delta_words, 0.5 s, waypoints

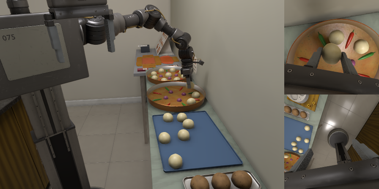R -131 91 436, 0 100 0, -81 0 -59, 110. L 278 493 1142, 15 99 -7, -37 -1 -93, 51. Base. Camera 578, -3 43 90, 100 6 0

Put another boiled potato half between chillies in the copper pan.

R right 0 L right 2 down 56 away 71 ccw 2 close 1 B500500500
